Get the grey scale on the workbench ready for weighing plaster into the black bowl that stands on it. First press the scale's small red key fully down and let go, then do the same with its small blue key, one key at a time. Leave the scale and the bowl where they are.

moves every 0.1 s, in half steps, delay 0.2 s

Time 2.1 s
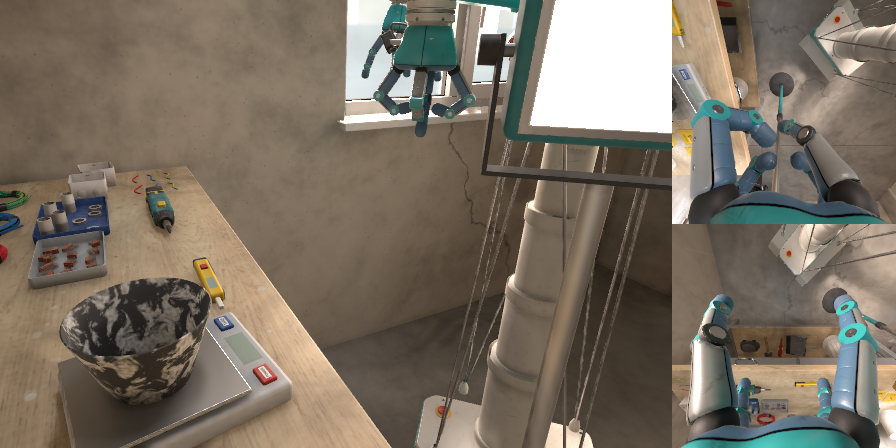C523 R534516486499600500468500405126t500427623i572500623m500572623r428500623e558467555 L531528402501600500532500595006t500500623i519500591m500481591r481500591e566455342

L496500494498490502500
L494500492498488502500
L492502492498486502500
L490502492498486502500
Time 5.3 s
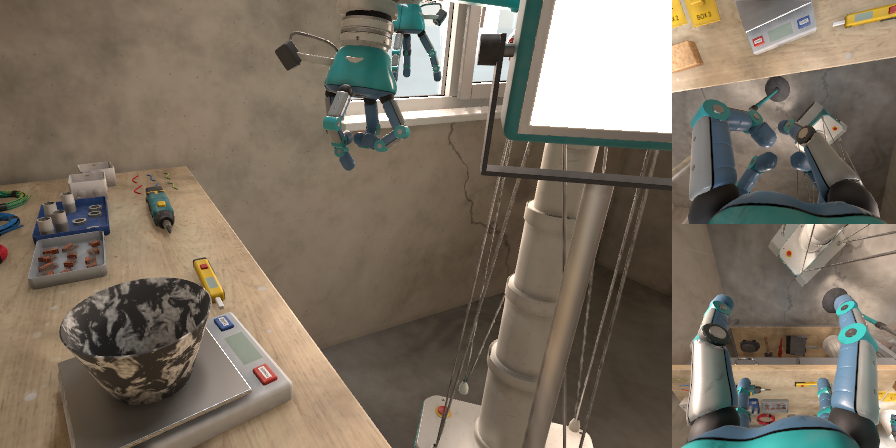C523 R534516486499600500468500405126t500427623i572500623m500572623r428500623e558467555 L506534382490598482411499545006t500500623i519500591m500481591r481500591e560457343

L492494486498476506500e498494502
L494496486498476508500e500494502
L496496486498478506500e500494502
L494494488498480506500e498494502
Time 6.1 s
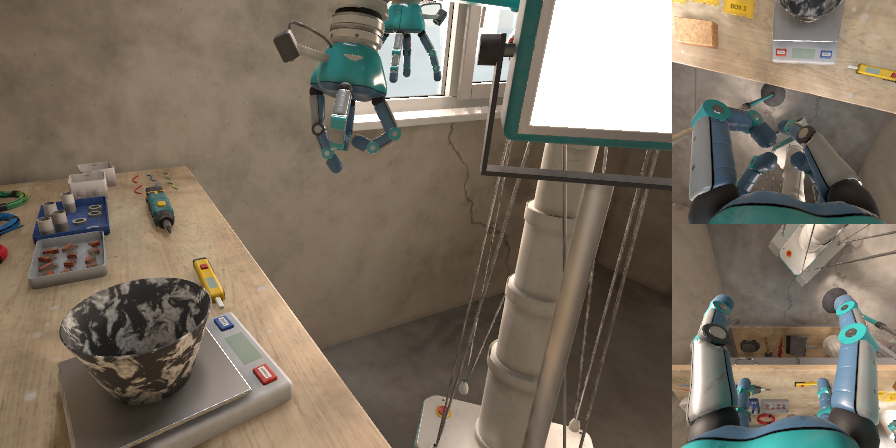C523 R534516486499600500468500405126t500427623i572500623m500572623r428500623e558466555 L502533376487596475401490512006t500500623i519500591m500481591r481500591e559454344

L498494490498486506500e500496502
L498496490498488504500e500498500
L500496492498488504500e498498502
L500496492498490504500e500494502
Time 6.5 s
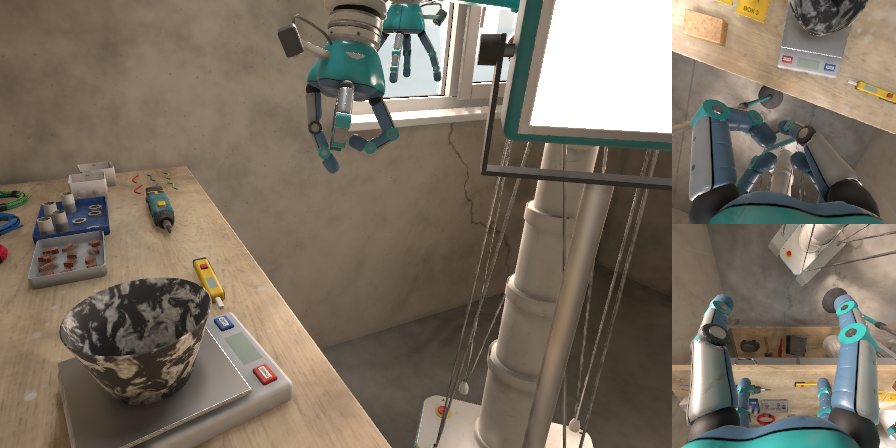C523 R534516486499600500468500405126t500427623i572500623m500572623r428500623e558467555 L501532374486595472401486501006t500500623i519500591m500481591r481500591e559454345

L500496494500492504500
L500496494500494502500
L502496494500494502500
hold
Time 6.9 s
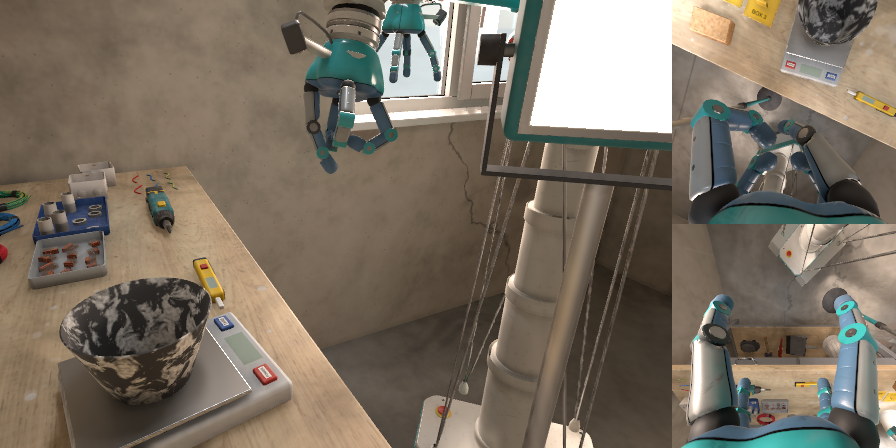C523 R534516486499600500468500405126t500427623i572500623m500572623r428500623e558467555 L501532372486594470402483493006t500500623i519500591m500481591r481500591e559453345

hold
L500498500
hold
hold
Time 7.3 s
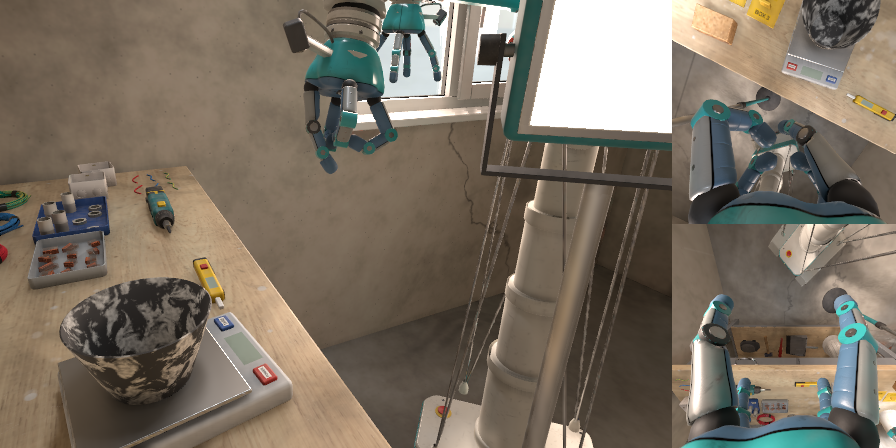C523 R534516486499600500468500405126t500427623i572500623m500572623r428500623e558467555 L501532371486594469402482491006t500500623i519500591m500481591r481500591e560453345

hold
hold
hold
L504494500
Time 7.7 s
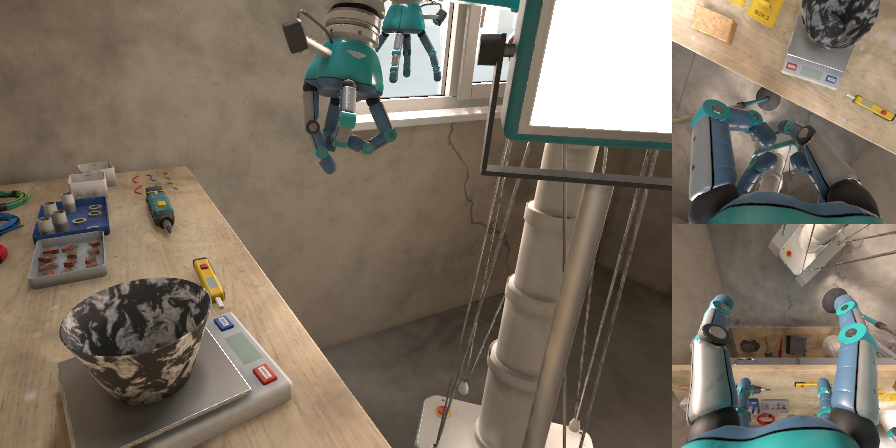C523 R534516486499600500468500405126t500427623i572500623m500572623r428500623e558467555 L501532371486594469402482491006t500500623i519500591m500481591r481500591e559453345

hold
hold
hold
hold
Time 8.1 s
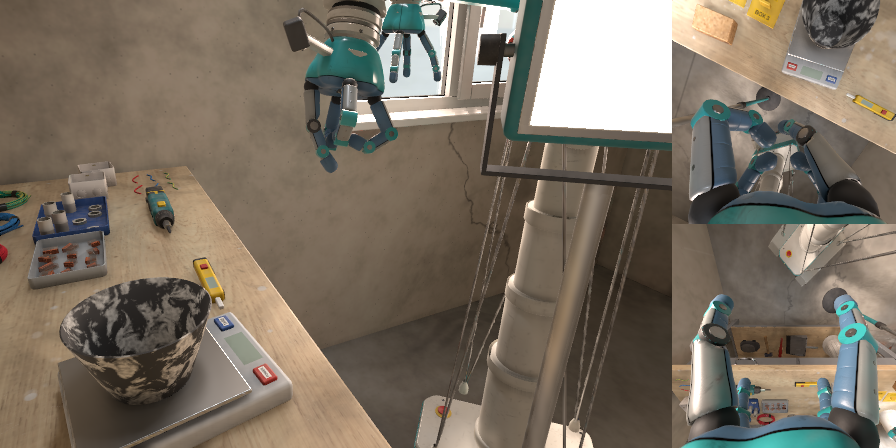C523 R534516486499600500468500405126t500427623i572500623m500572623r428500623e558467555 L501531371486594469402482491006t500500623i519500591m500481591r481500591e560453344

Re500498500 L502500498e494488504
Re498494500 Le490478506
R502500500e498490500 L500498500e486470508
Re498488500 Le482466510
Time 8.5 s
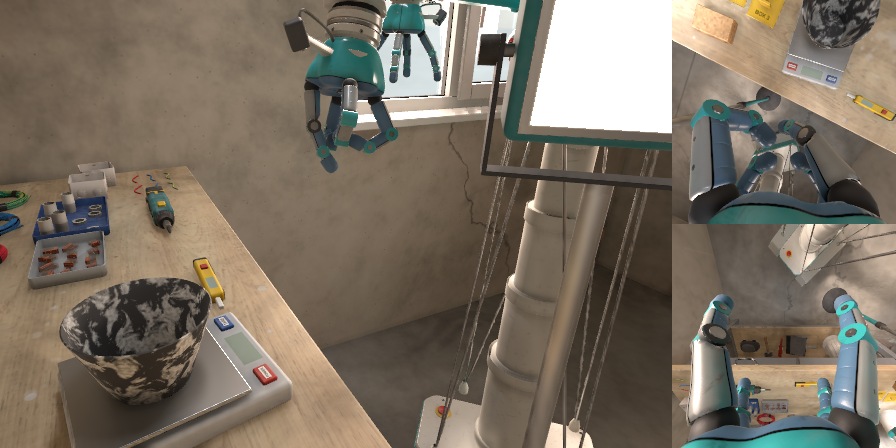C523 R534516486499600500468500405126t500427623i572500623m500572623r428500623e558466555 L501532371486594469402482491006t500500623i519500591m500481591r481500591e560452345

Re498484500 Le480462512
Re498484500 Le478462512
Re500484500 Le478464512
Re500484500 Le478466512
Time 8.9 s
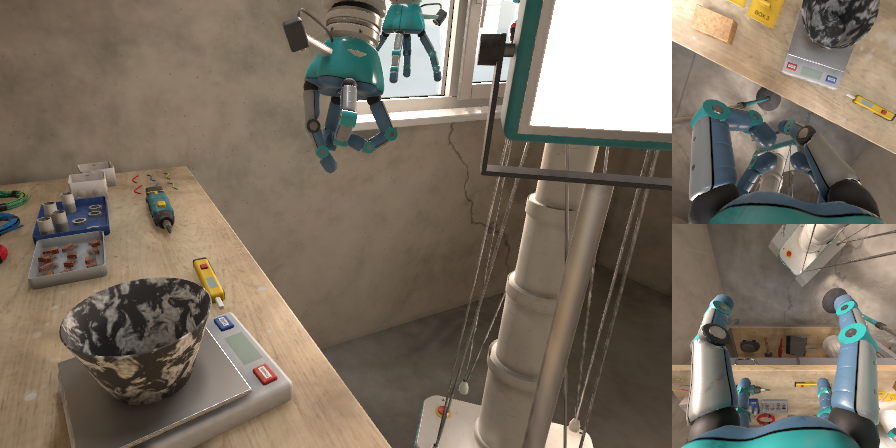C523 R534516486499600500468500405126t500427623i572500623m500572623r428500623e558463555 L501531371486594469402482491006t500500623i519500591m500481591r481500591e556445347

Re500486500 L502496500e480470512
R502496500e500488500 Le484476510
Re500492500
hold
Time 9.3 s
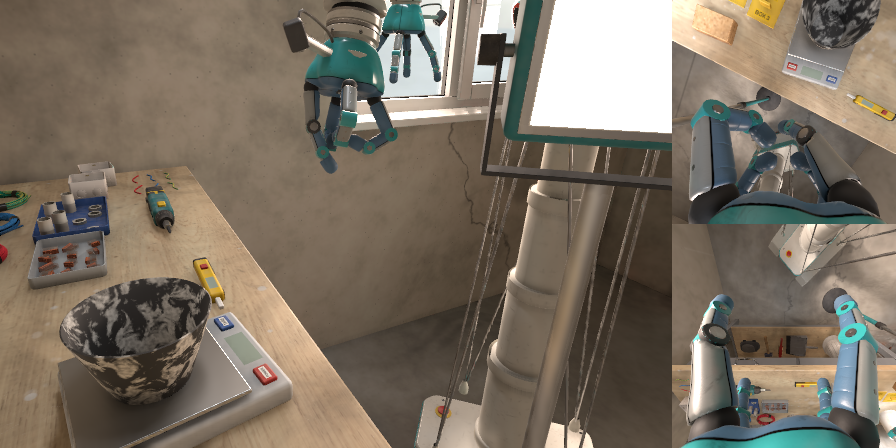C523 R534516486499600500468500405126t500427623i572500623m500572623r428500623e558460555 L501532371486594469402482491006t500500623i519500591m500481591r481500591e552437349

hold
hold
L486520488498498504500
L470544474496496506500e470518512
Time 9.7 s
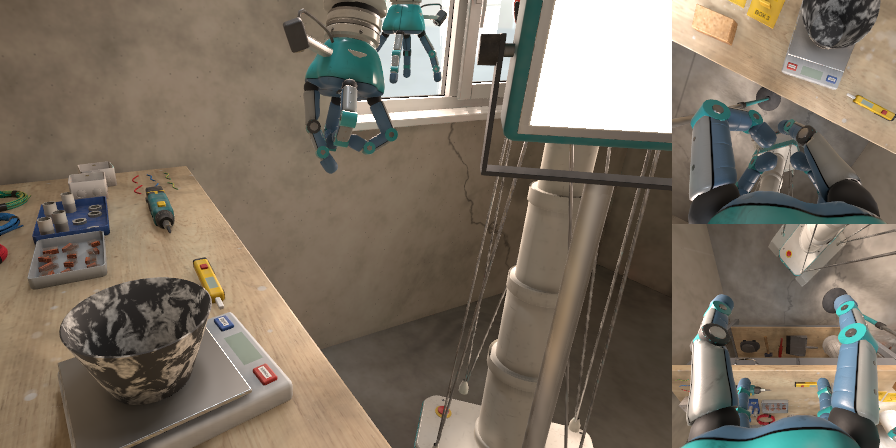C523 R535516486499600500468500405126t500427623i572500623m500572623r428500623e558459555 L501532371486594469402482491006t500500623i519500591m500481591r481500591e551436350

L462562468496496506500e464536512
R500498498 L460570466498496506500e466546510
L462574468498498506500e464550514
L466574470498498506500
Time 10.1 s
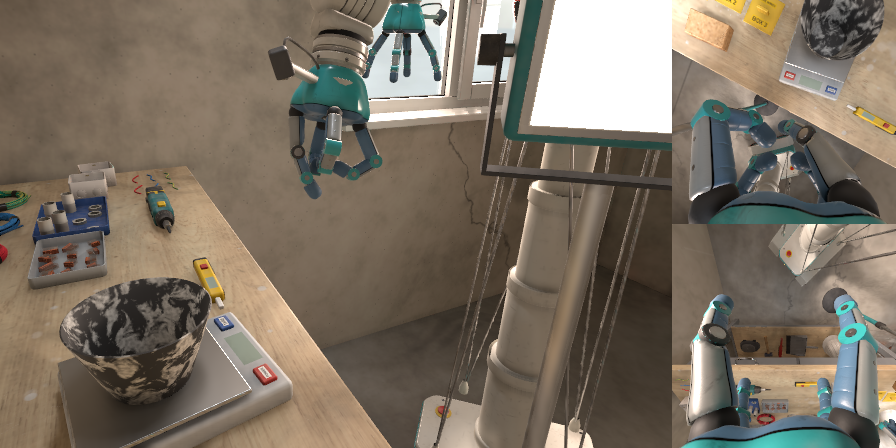C523 R534516486499600500468500405126t500427623i572500623m500572623r428500623e558459555 L495540367484593467403479489006t500500623i519500591m500481591r481500591e545440352

L468578472496496508500
L470576474496496508500
L476564480498498506500
L484546486498498504500
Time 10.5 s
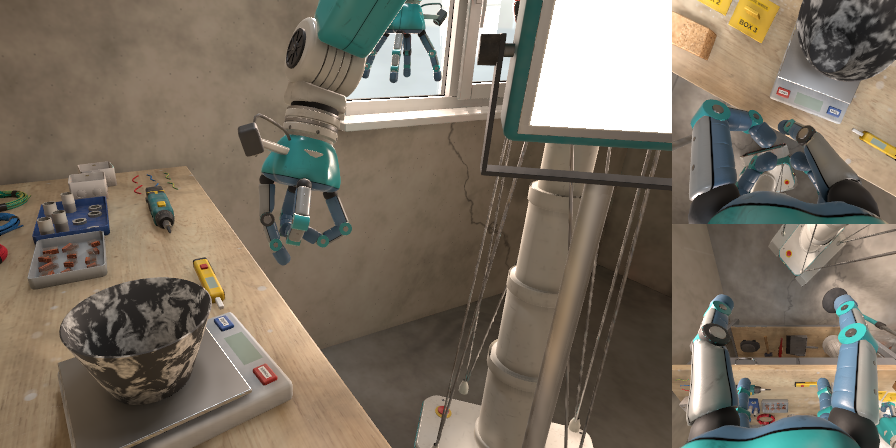C523 R535516486499600500468500405126t500427623i572500623m500572623r428500623e558459555 L487557360481592465404475487006t500500623i519500591m500481591r481500591e537451356

L492524492
L498506498500500502500
hold
hold
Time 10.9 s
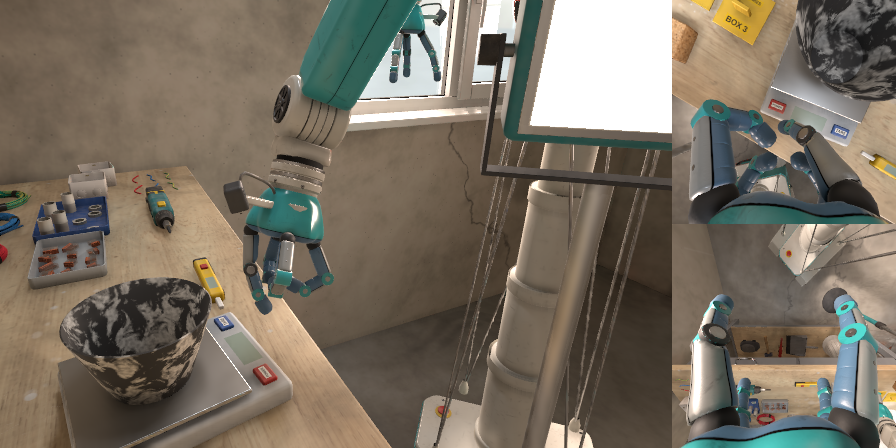C523 R534516486499600500468500405126t500427623i572500623m500572623r428500623e558459555 L483568357479590463405472486006t500500623i519500591m500481591r481500591e532459360

L500524478496498496500
L498552458494498492500
L498562466494498492500
L498552482494498494500e482548530
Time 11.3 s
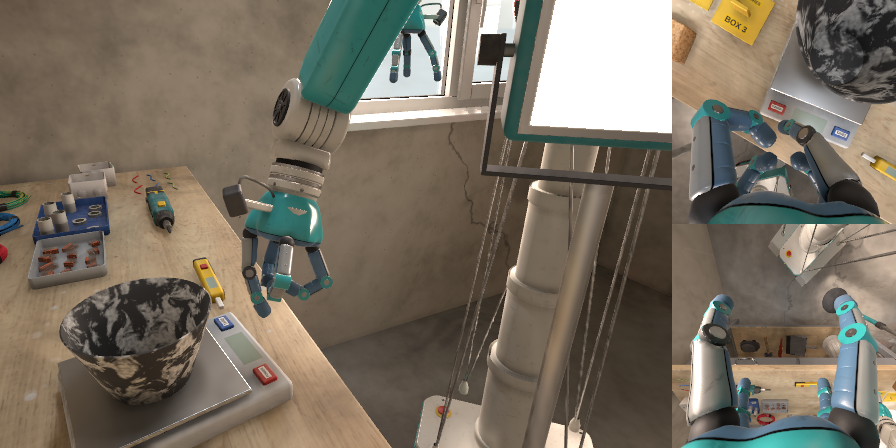C523 R535516486499600500468500405126t500427623i572500623m500572623r428500623e558459555 L483570355479590462405472485006t500500623i519500591m500481591r481500591e531461361

L500538494e486534526
L502528498
L502520500
L502514500
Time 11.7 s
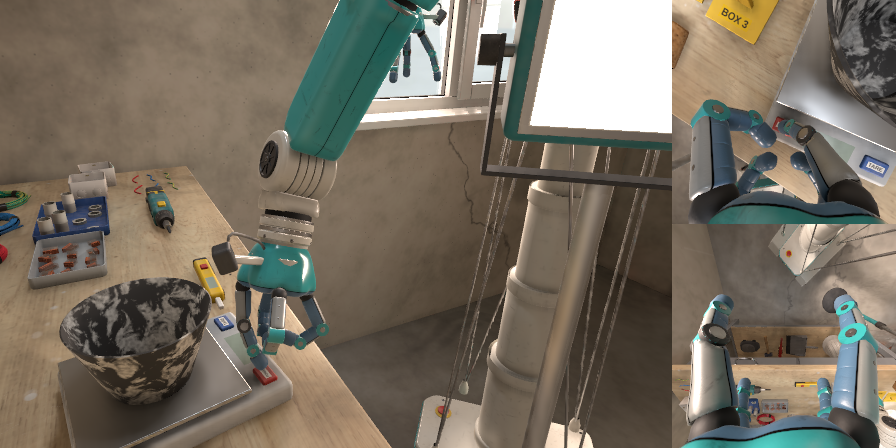C523 R534516486499600500468500405126t500427623i572500623m500572623r428500623e558459555 L483582350484590459404476485006t500500623i519500591m500481591r481500591e528471367

L504516500t500501501
hold
hold
Lt500503502
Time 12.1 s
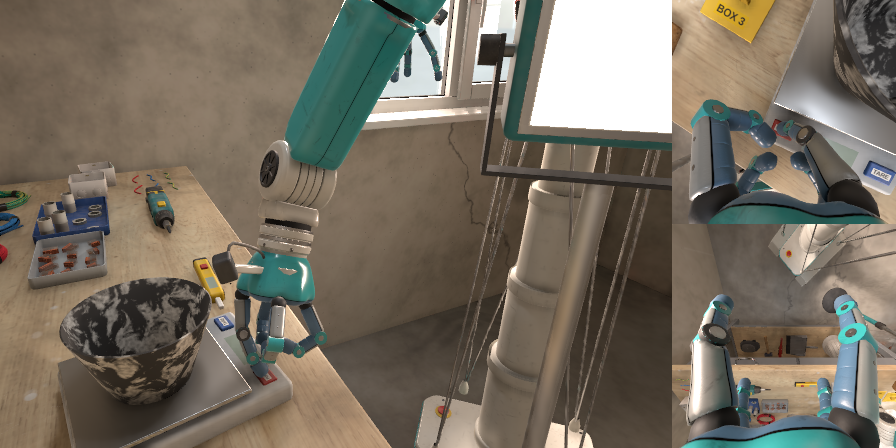C523 R535516486499600500468500405126t500427623i572500623m500572623r428500623e558459555 L482584350483589458404475485004t500498622i519500591m500481591r481500591e527474368

L508510502t500504503
L508494504
L504474508t500504503
L490458526
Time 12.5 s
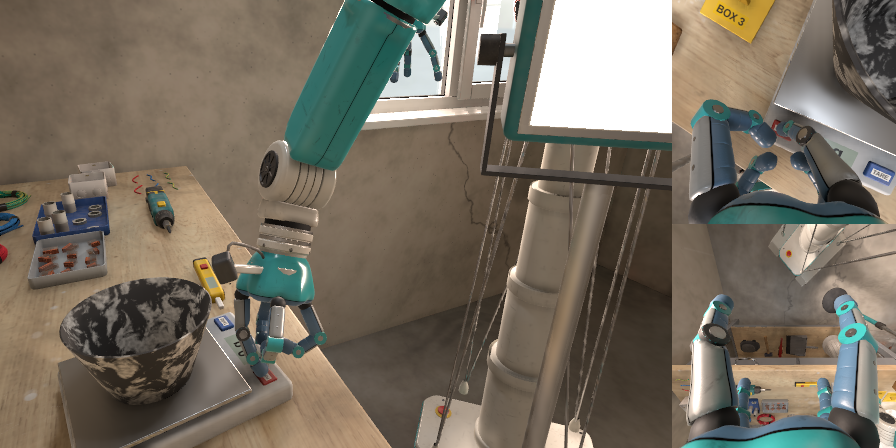C523 R535516486499600500468500405126t500427623i572500623m500572623r428500623e558459555 L482584350483589458404475485004t500498622i519500591m500481591r481500591e527473368

L478454552t500501500
L464466574t500498499
L452484584
L446502576
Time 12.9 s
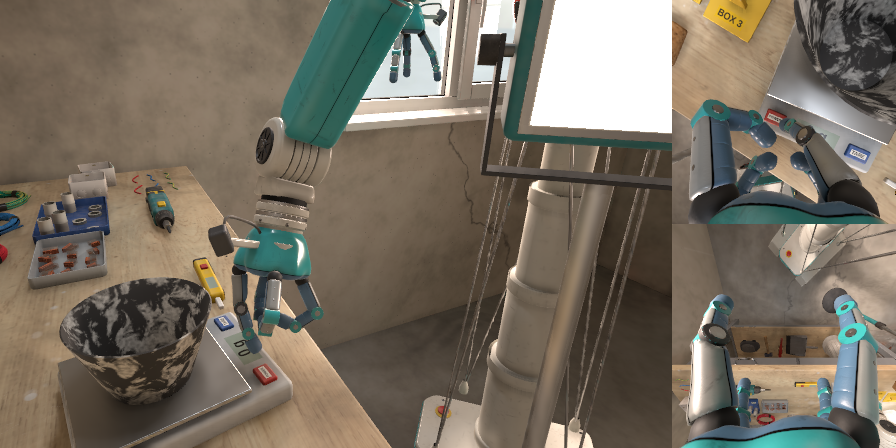C523 R535516486499600500468500405126t500427623i572500623m500572623r428500623e558459555 L480577356484590458404476485008t500502625i519500591m500481591r481500591e527468367

L446514562
L464524540
L480528518
L494528504
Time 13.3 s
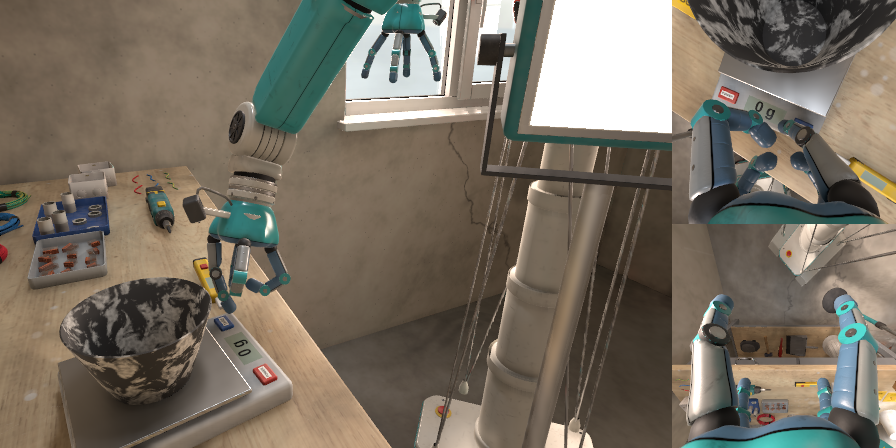C523 R534516486499600500468500405126t500427623i572500623m500572623r428500623e558459555 L469577372484590458404476485006t500500624i519500591m500481591r481500591e521473378

L500524500
L502518500
L502516500
hold
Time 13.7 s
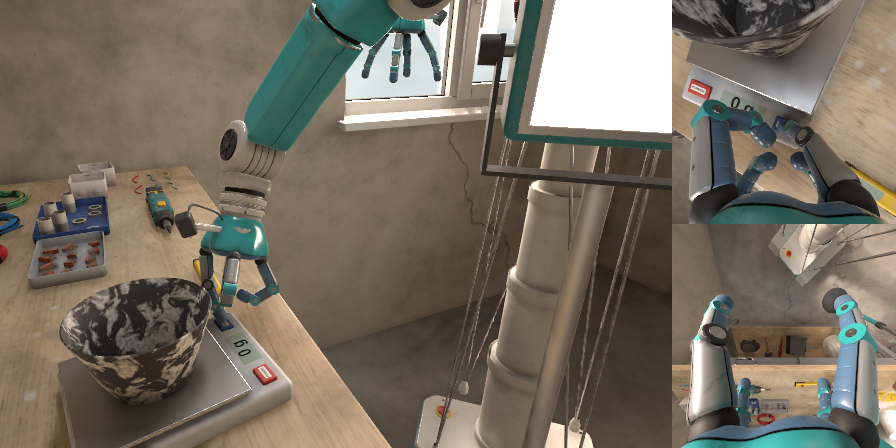C523 R534516486499600500468500405126t500427623i572500623m500572623r428500623e558459555 L466583374484590458404476485005t500499623i519500591m500481591r481500591e520480384

Lt500503501
hold
Lt500504502
L508508502
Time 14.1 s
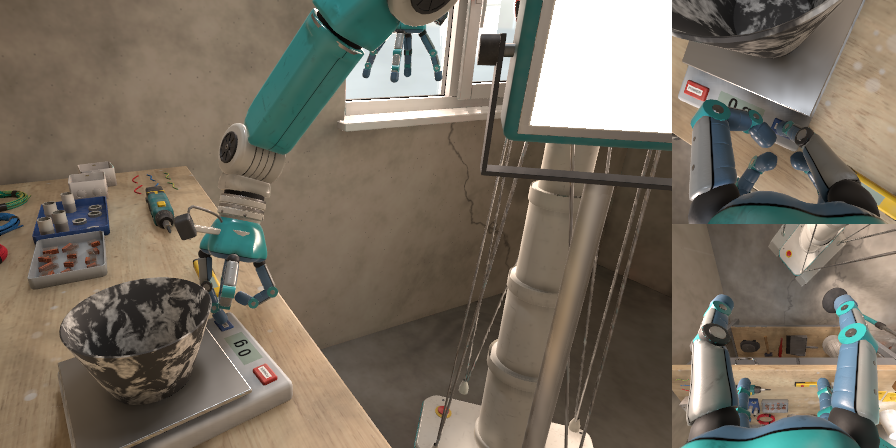C523 R535516486499600500468500405126t500427623i572500623m500572623r428500623e558459555 L466584374483589458404475485004t500498622i519500591m500481591r481500591e520481384

L510482504
L516450508t500504502e496440480
L526420516t500501501
L540406526t500499500
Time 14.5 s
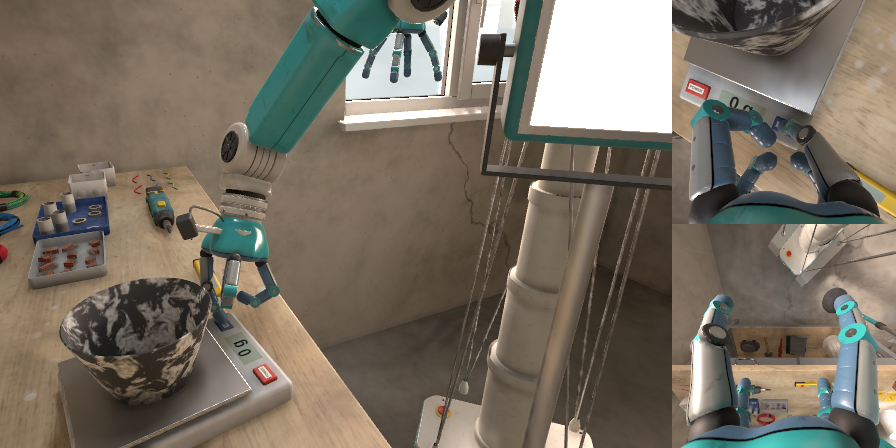C523 R535516486499600500468500405126t500427623i572500623m500572623r428500623e558459555 L466583375484589458404476486007t500501623i519500591m500481591r481500591e520480383

L552406534t500498499
L556414536
L548434532
L536454526
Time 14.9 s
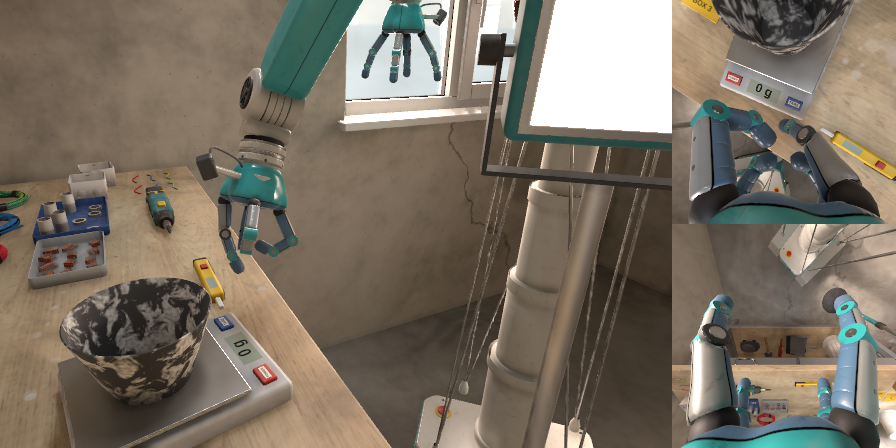C523 R535516486499600500468500405126t500427623i572500623m500572623r428500623e558459555 L474565380483589458404476486007t500501624i519500591m500481591r481500591e521461376

L520476514
L508490504
hold
hold
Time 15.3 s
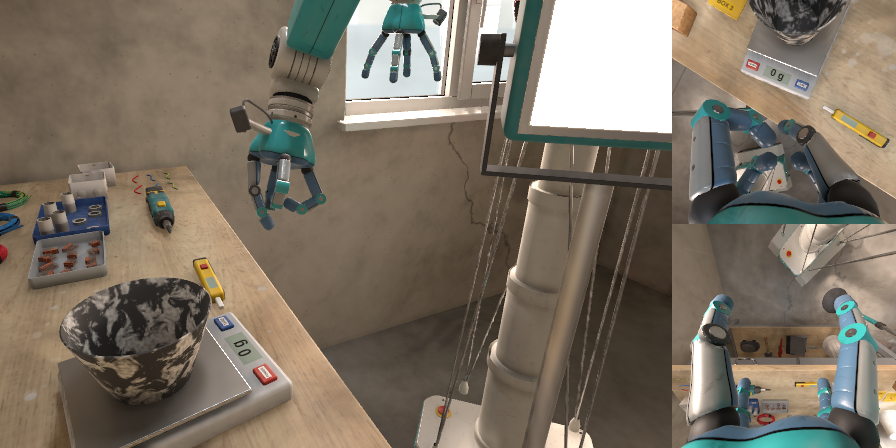C523 R534516486499600500468500405126t500427623i572500623m500572623r428500623e558459555 L481555385484589458404476486006t500500623i519500591m500481591r481500591e524452372

hold
hold
hold
hold
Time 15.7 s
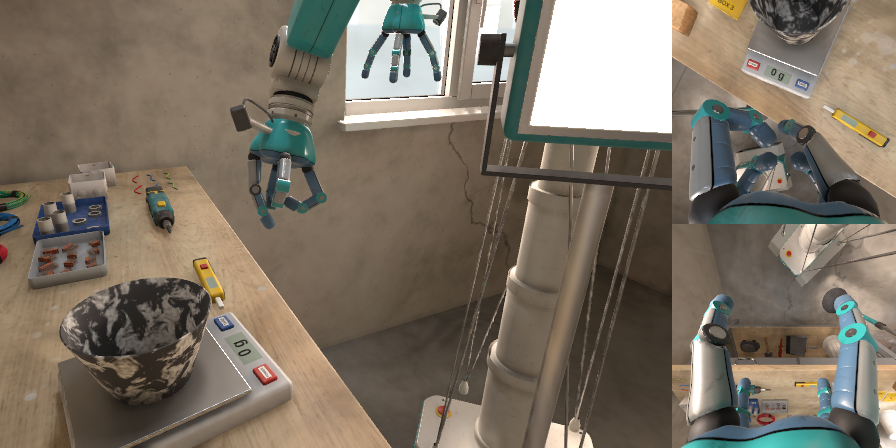C523 R534516486499600500468500405126t500427623i572500623m500572623r428500623e558459555 L481555385484589458404476485006t500500623i519500591m500481591r481500591e524452372

hold
hold
hold
hold
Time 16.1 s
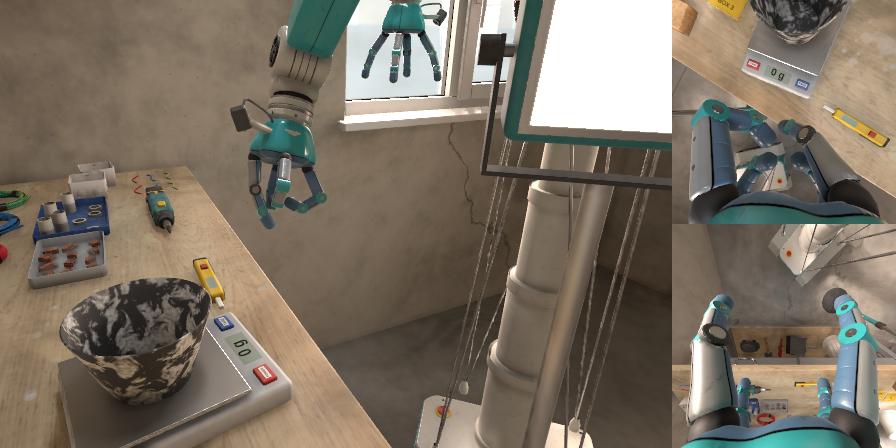C523 R534516486499600500468500405126t500427623i572500623m500572623r428500623e558459555 L481555385484589458404476485006t500500623i519500591m500481591r481500591e524452372

done
